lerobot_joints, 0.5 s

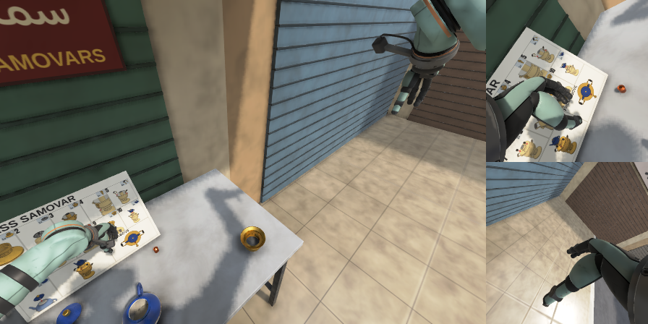R joints 124 80 -104 82 -137 114 -138, 520 -439 577, 0 0 -100, 50 -87 1, 81, tips 13 -10 103, 18 89 104, 3 90 105. L joints 20 54 -25 95 51 -69 62, 506 379 146, 0 -1 -100, -98 -19 0, 35, tips 13 -16 104, 20 -63 105, 5 -63 105. Torso joints 318. Base. Camera 111 -9 743, 80 -9 -60, -10 -99 1
{"right_j1.pos": 124.4, "right_j2.pos": 80.3, "right_j3.pos": -104.2, "right_j4.pos": 82.5, "right_j5.pos": -136.6, "right_j6.pos": 114.4, "right_j7.pos": -138.2, "right_grip.pos": 100, "right_thumb_x.pos": 12.6, "right_thumb_y.pos": -10.4, "right_thumb_z.pos": 103.3, "right_index_x.pos": 17.8, "right_index_y.pos": 89.0, "right_index_z.pos": 104.3, "right_middle_x.pos": 3.4, "right_middle_y.pos": 89.6, "right_middle_z.pos": 105.3, "left_j1.pos": 20.5, "left_j2.pos": 54.2, "left_j3.pos": -25.3, "left_j4.pos": 94.7, "left_j5.pos": 51.2, "left_j6.pos": -68.6, "left_j7.pos": 61.5, "left_grip.pos": 44, "left_thumb_x.pos": 13.0, "left_thumb_y.pos": -15.7, "left_thumb_z.pos": 104.2, "left_index_x.pos": 20.5, "left_index_y.pos": -63.5, "left_index_z.pos": 104.8, "left_middle_x.pos": 5.3, "left_middle_y.pos": -63.3, "left_middle_z.pos": 105.2, "t1.pos": 318.5, "forward.pos": 0.0, "left.pos": 0.0, "turn_left.pos": 0.0}

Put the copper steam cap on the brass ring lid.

{"right_j1.pos": 124.3, "right_j2.pos": 80.3, "right_j3.pos": -104.2, "right_j4.pos": 82.6, "right_j5.pos": -136.6, "right_j6.pos": 114.4, "right_j7.pos": -138.2, "right_grip.pos": 100, "right_thumb_x.pos": 12.6, "right_thumb_y.pos": -10.3, "right_thumb_z.pos": 103.3, "right_index_x.pos": 17.8, "right_index_y.pos": 89.0, "right_index_z.pos": 104.3, "right_middle_x.pos": 3.4, "right_middle_y.pos": 89.6, "right_middle_z.pos": 105.3, "left_j1.pos": 28.2, "left_j2.pos": 33.8, "left_j3.pos": -31.1, "left_j4.pos": 79.6, "left_j5.pos": 31.5, "left_j6.pos": -74.9, "left_j7.pos": 79.0, "left_grip.pos": 43, "left_thumb_x.pos": 13.1, "left_thumb_y.pos": -15.4, "left_thumb_z.pos": 104.3, "left_index_x.pos": 20.5, "left_index_y.pos": -63.5, "left_index_z.pos": 104.7, "left_middle_x.pos": 5.3, "left_middle_y.pos": -63.3, "left_middle_z.pos": 105.2, "t1.pos": 318.5, "forward.pos": 0.0, "left.pos": 0.0, "turn_left.pos": 0.0}
